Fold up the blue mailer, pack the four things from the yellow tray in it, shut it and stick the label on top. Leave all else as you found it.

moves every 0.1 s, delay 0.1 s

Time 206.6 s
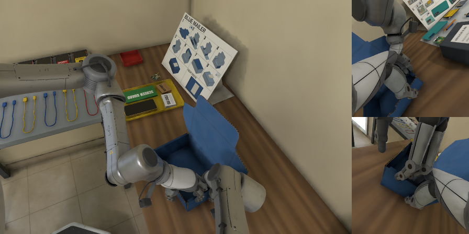C547 R524693336501600500451501587005t517539634i525559636m506560635r489562630e510601245 L503675325504600499401504487058t512487634i525412635m506414632r488411631e433615401

R499499500t496519492 L496515500m500494507
R499500500t496519492 L496518500m500493506
R499500500t496520493 L496521500m501492506
R499501500t496520493 L497523499
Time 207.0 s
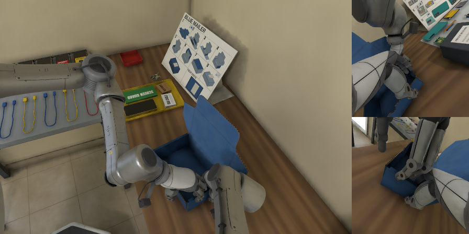C547 R524694336501600500451500587005t517538634i525558636m506560635r489561630e510601246 L503675325505600499401505487058t512487634i525412635m506414634r488411631e433616401

Rt496520493
Rt496520493 Lm501491506
Rt496520492m500494497
Rt496520492 Lm501490506
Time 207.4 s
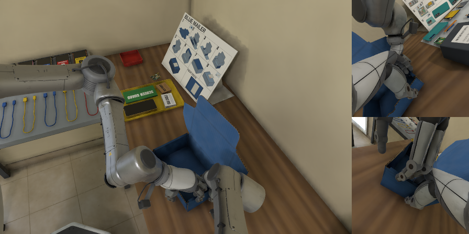C547 R524694336501600500451500587005t517538634i524558636m507559634r489561630e510601246 L503676325507600500401506487057t512487634i525412635m506415633r488411631e433616401

Rt496520492 Lm501489507
Rt495520492
Rt496516495i499492497m499495498
Rt498506498i500497499m500498499r500499500 L496520500
Rt500499500i500501500m500501500r500501500 L496519499m502488507
L496518499
R500500499i500502500m500501500r500502500
R500498499t500500499i500502500m500501500r500502500 L496512500m501488506
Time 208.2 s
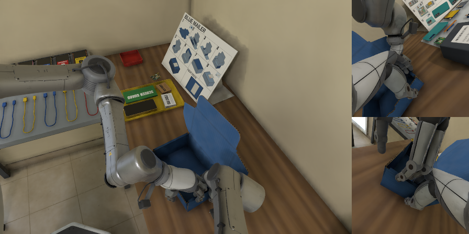C547 R523694336501600500451501587008t516536634i525559636m507561635r489562630e510601246 L503676325506600500401506487058t512487634i525412635m507415634r488411631e433616401

R500497500t500498500i500503500m500503500r500503500 L497504500m501488506
R500496500t499494500i500508500m500507500r500507500 L498496500
R499496500t498491500i500512500m500510500r500510501 L498490501m500489503
Rt499491500i500512500m500511500r500511501 L497485503e502486504
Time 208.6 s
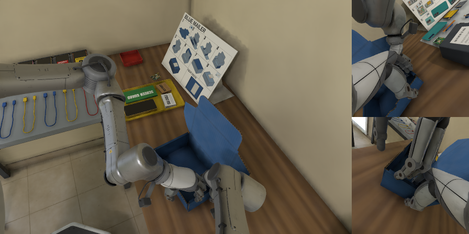C547 R524693336500600500451500587021t515530634i525567635m507567635r489569630e510600245 L503673325502600499401502487063t512487634i525412635m508404639r488411631e434614402

Rt499495500i500508500m500507501r500507501 L495482504m499503498e500485507
Rt500499501r500502500 L495488503m499508497
R498498500t500501500 L497495501m499508497
Rt500501500
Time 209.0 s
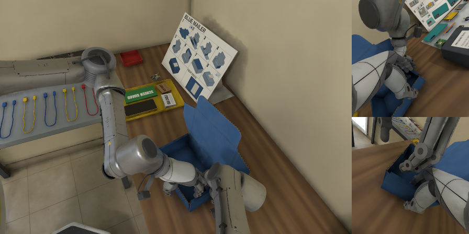C547 R524692336501600500451501587032t515526634i525575635m507574636r489575631e510600245 L502669326501600498401500487060t512487634i525412635m507410636r488411631e434610403

Lm500502499
hold
hold
R498486499t499497500i500503500m500503500r500503501 L498499514500499500500t499503500i500497500m500497500r500497500
R499471498t499494500i500507500m500507500r500507501 L498499528500498499500t499507500i500493500m500493500r500493500
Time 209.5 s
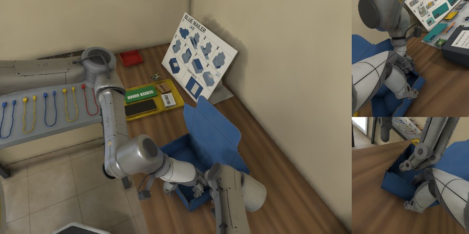C547 R524692336500600500451501587032t515527634i525575635m507574636r489575631e510599244 L502669327500600498401500487059t512487634i525412635m506412635r488411631e433610405

R500460498t499492500i500508500m500508500r500508500 L499499541500497499500t499508500i500493500m500492500r500492500
R500457498 L499500548500496499500t499505500i500495500
R497456498i500502500 L500505557500494502500m496492500
R498463499t500499500 L499502552499495502500m499492500e478494527
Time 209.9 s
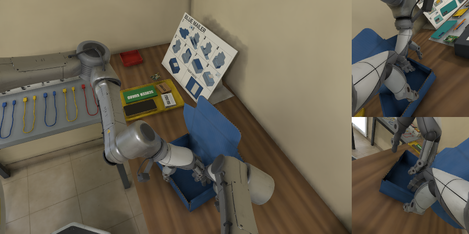C547 R525676335500600499452501587047t513519634i524582635m507583636r489583631e510590240 L501668344503600499401503483072t511494634i525407636m507405635r488403631e423609416

R498479499e500490498 L498498546500496501500m500499500e480491524
R499492499e500495503 L497498537500497500500e482494519
L498498522500498500500
Lm500501500
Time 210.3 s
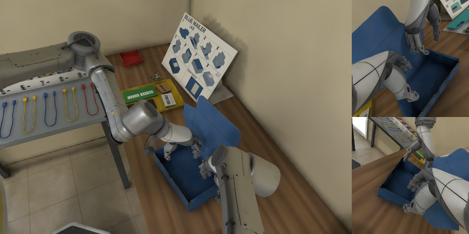C547 R524668335501600500451501587048t513518634i525583636m507583636r489583631e510586238 L501668362502600499403502478075t511494634i525404635m506403635r488403631e416607425

L499499501
hold
hold
hold
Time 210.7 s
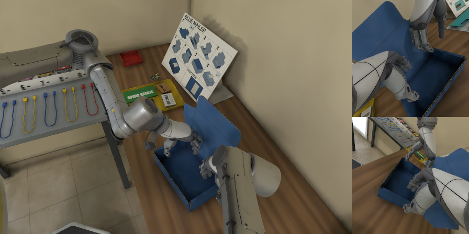C547 R525669335500600500451501587048t513518634i525583636m507583636r489583631e510586238 L501668363502600499403502477075t511494634i525404635m506403635r488403631e416607425

Re501510500
Re499523497 Le501501499
R498500500e498533493
Re497538495
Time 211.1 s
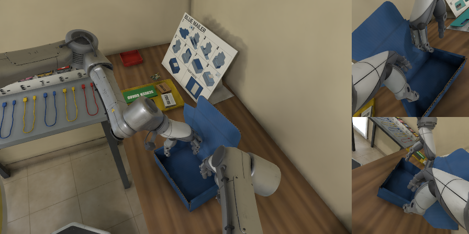C547 R524668335500600500451501587048t513518634i525583636m507583636r489583631e510593236 L501668363502600499403502477075t511494634i525404635m506403635r488403631e416607425

Re496538497
Re495539500
Re493539500
Re492539504
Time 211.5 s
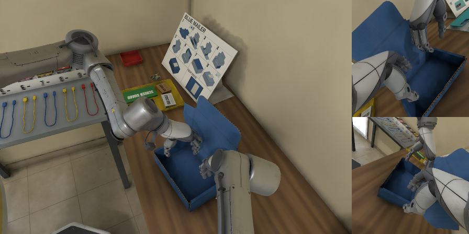C547 R524668335500600500451500587048t513518634i525583636m507583636r489584631e508609234 L501668363502600499403502477075t511494634i525404635m506403635r488403631e416607425

Re494528505
hold
hold
hold
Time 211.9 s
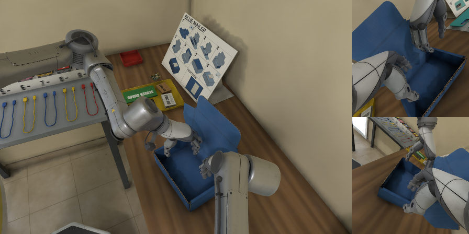C547 R524669335500600500451501587048t513518634i525583636m507583636r489584631e506616234 L501668363502600499403502477075t511494634i525404635m506403635r488403631e416607425

R499499500 Li500499500
Lt499503500i500496501m500498500r500506499
Lt499509500i501491501m500493500r499529491
Lt498513499i501487499m500488500r500550467
Lt498512499i500492500m500487500r501544449
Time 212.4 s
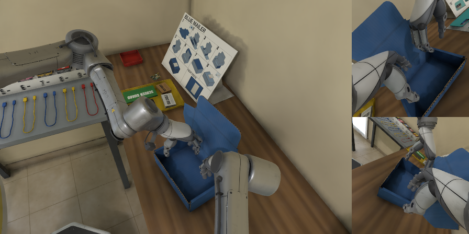C547 R525669335500600500451501587048t513518634i525583636m507583636r489584631e506616234 L501668363502600499403502477092t510503634i526394636m506396636r487434620e416607425

Li500493499r502523455
hold
Lr501502492
Lr500500495
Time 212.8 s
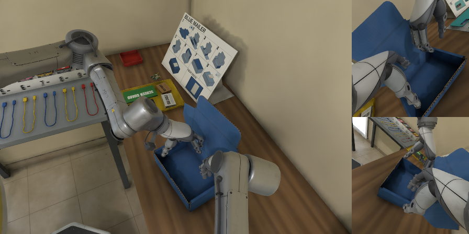C547 R524669335500600500451501587048t513518634i525583636m507583636r489584631e506616234 L501668363502600499403502477104t509510633i525389635m507388636r489457575e416607425

Ri500501500
Rt499494501i499508501m499492497r500495499
Rt498484501i496518501m498472478r499480489
Rt496477500i494523500m499468461r500461464
